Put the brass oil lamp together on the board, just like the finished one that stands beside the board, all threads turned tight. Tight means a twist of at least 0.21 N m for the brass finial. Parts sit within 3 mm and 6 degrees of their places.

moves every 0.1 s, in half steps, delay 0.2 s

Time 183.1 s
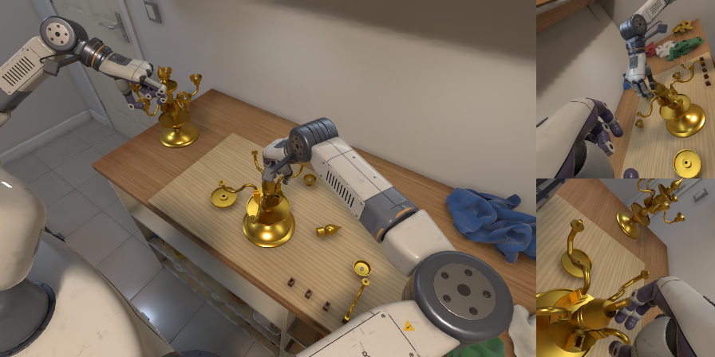C547 R506640374513599511436500577020t515529624i524564625m506564625r490540563l479539559e553593279 L429604400529595495406530516025t517481606i517426607m506456574r490460566l479461560e330603374

R500496500t500494500i500506500m500506500r500500502
R499478498t500493500i500507500m500507500
R499460494
R513458476498498501500
R535472458498494501500e517494455
R559500443498492504500e526512435
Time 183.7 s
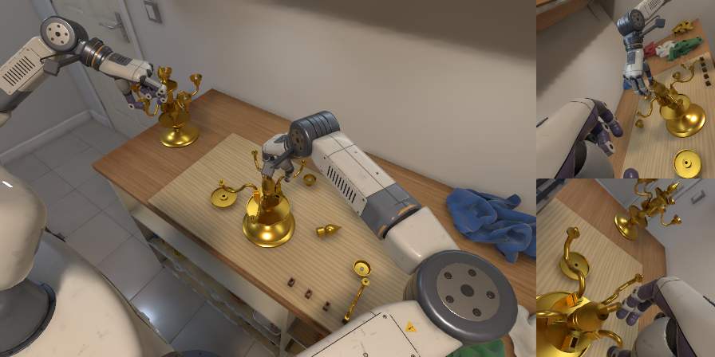C547 R507633372513599510435500576034t515523624i524571625m506571625r490540566l479539560e553591277 L429604400529595495406530516025t517481606i517426607m506456574r490460566l479461560e330603374

R573526435498492504500
R579542434498492504500
R578542435497492502500
R575542434497492502500e516532430
R572542434495492503500e512528430
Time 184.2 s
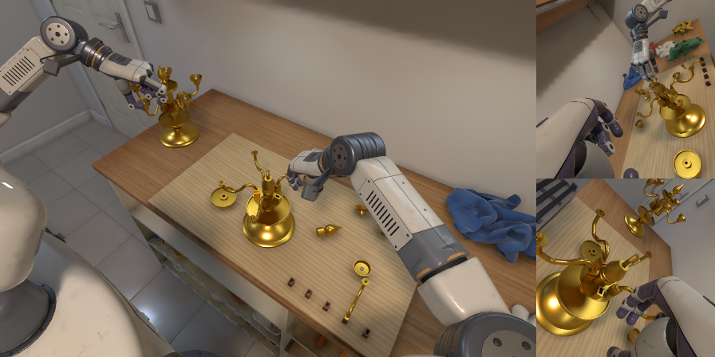C547 R524639357509599510430500572034t515522624i524571625m506571625r490540566l479539560e560598259 L429604400529595495406530516025t517481606i517426607m506456574r490460566l479461560e330604374

R568542427495492503500e508526428
R560542422497492502500e504526425
R551542414497492502500e500526418
R538542407497490502500e496524419
R527540405497490502500e490516417
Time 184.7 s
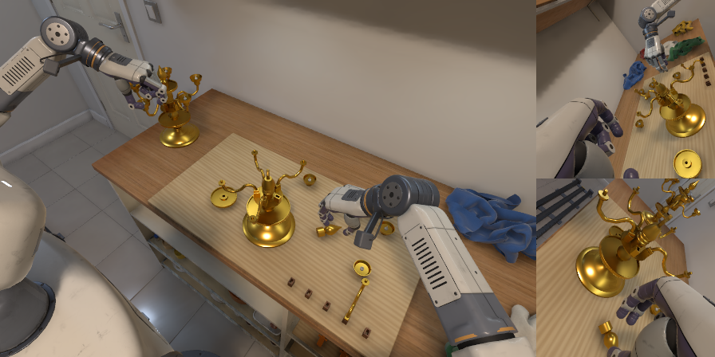C547 R541650337506600507425500566034t515522624i524571625m506571625r490540566l479539560e562605239 L429604400529595495406530516025t517481606i517426607m506456574r490460566l479461560e330603374

R519538403495492503500
R513536406495492503500
R510534415498492504500
R508526435
R506518455498498501500
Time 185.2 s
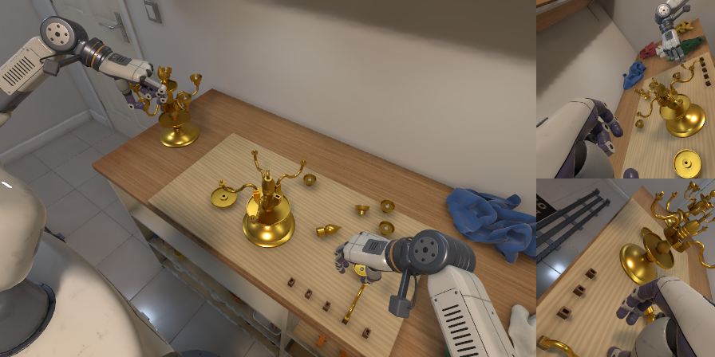C547 R546659313504600505420500560034t515522624i524571625m506571625r490540566l479539560e558609218 L429604400529595495406530516025t517481606i517426607m506456574r490460566l479461560e330603374

R503508477
R500504493498498501500
hold
hold
hold
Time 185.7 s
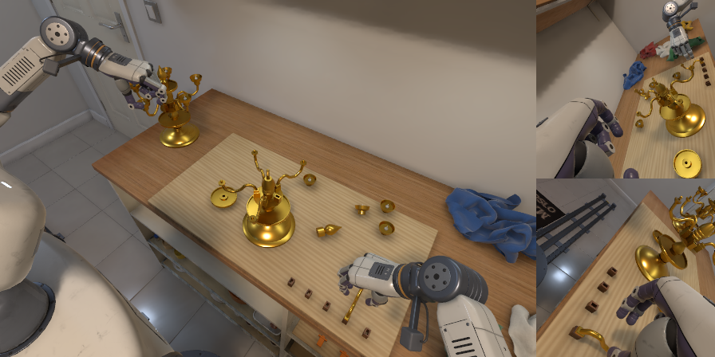C547 R546662307503600505419499559034t515522624i524571625m506571625r490540566l479539560e556610213 L429604400529595495406530515025t517481606i517426607m506456574r490460566l479461560e330603374

R494514490t500506500i500495500m500495500
R489530481499502498500
R489540481t500505500i500495500m500495500
R494540490t500504500i500495500m500495500
R498538497t500504500i500495500m500495500
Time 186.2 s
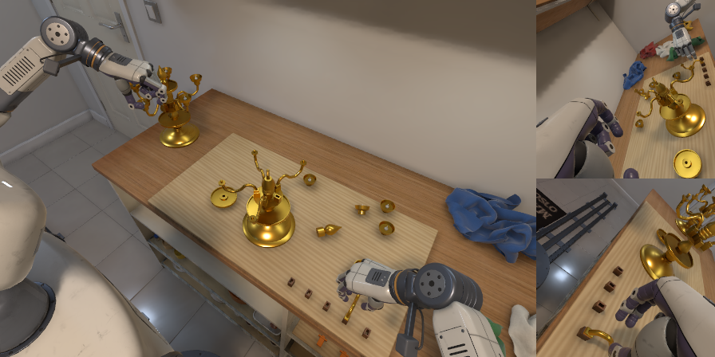C547 R545667304503600504420500560023t515528624i524566625m506566625r490540566l479539560e555610211 L429604400529595495406530516025t517481606i517426607m506456574r490460566l479461560e330603374

R500532500t500504500i500495500m500495500
R500520500t499504500i500494500m500495500
Rt499504500i500494500m500495500
Rt500505500i500494500m500495500
Rt500505500i500494500m500495500
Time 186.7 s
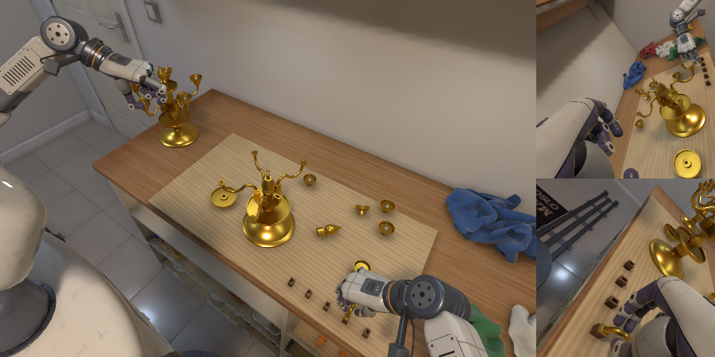C547 R544673304503600504420500560008t515535624i524557626m506558625r490540566l479539560e555612211 L429604400529595495406530516025t517481606i517426607m506456574r490460566l479461560e330603374

Rt500501500i500499500m500495500
Rt500504499i499497499m500499499
Rt501509497i498495498m500498498r500500499l500500498
Rt501513495i498493497m500496497r500500497
Rm499495497l501500497
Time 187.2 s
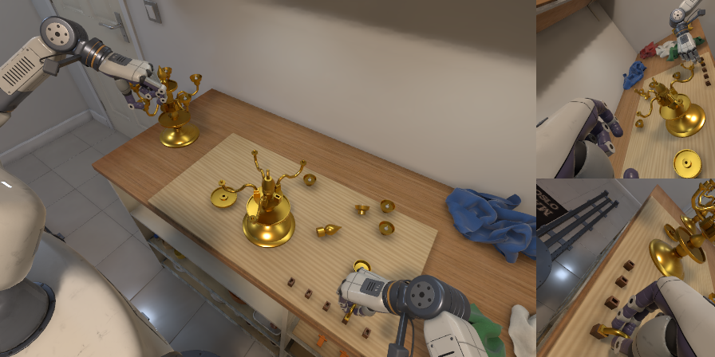C547 R544673304503600504420500560005t515536625i524555626m506556626r490540565l479539559e555612211 L429604400529595495406530516025t517481606i517426607m506456574r490460566l479461560e330603374

R501486502500502500500t501511496r500500497
R498464504r500500497l501501497
R490450515500510500500m500495498r500500497
R480452528502524499500r500500497l500500498
R472458542502536499500r500501497l500500498
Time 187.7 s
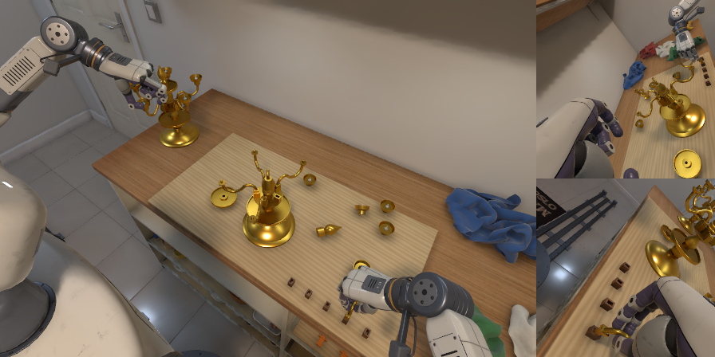C547 R544668305503600504421500562004t515537624i523555626m506555625r490540560l479540555e555611210 L429604400529595495406530516025t517481606i517426607m506456574r490460566l479461560e330603374

R468464547502538499500
R467464550503538498500r499501498l500501498e507486519 Le500502500
R467464550504540500500
R468464547504540500500
R468466547502540499500r500501499l500501499
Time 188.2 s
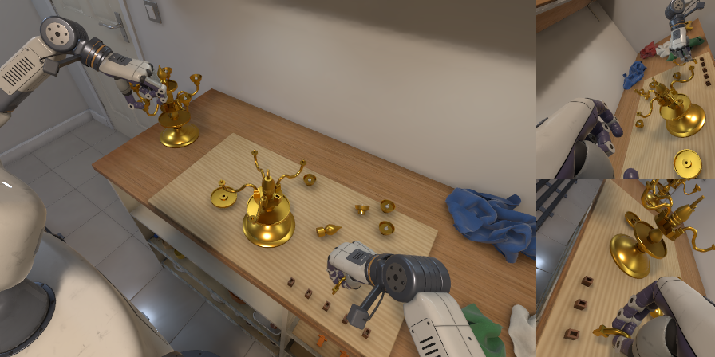C547 R536658316506600504446500584004t514537624i523555626m506556625r490541557l479541552e557608214 L429604400529596495406530515025t517481606i517426607m506456574r490460566l479461560e330604374

R468466547502540499500
R468464547503540498500
R468464547503540498500
R467464550503540498500
R467468550502540499500e510470578
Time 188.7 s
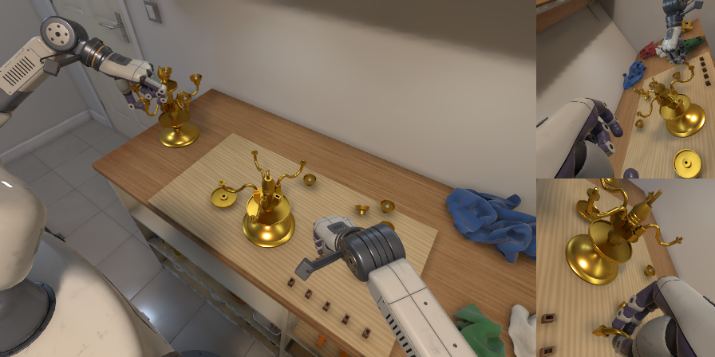C547 R528649329509600504478498598003t514537624i523555626m506556625r490542556l478542551e560605227 L429604400529596495406530516025t517481606i517426607m506456574r490460566l479461560e330604374

R467468550502540499500
R467470550502540499500
R465470551503538498500
R465472551502540496500
R464472552501540497500
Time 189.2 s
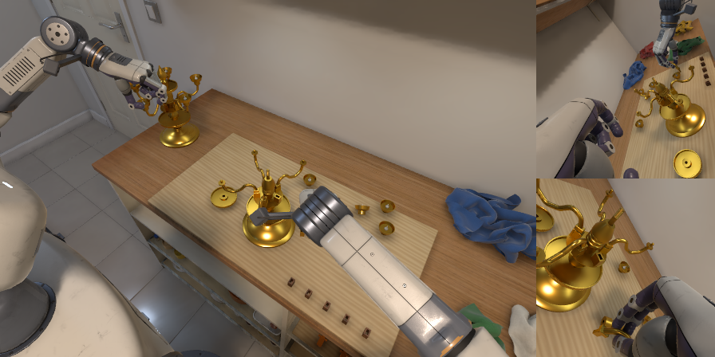C547 R519640343512599502516496599003t514537624i523555626m506556625r490542556l478542551e561597249 L429604400529596495406530516025t517481606i517426607m506456574r490460566l479461560e330604374

R464474552501540497500
R465474554501538497500
R468476552501538497500e459462595
R469478549501536497500
R473486540501530497500
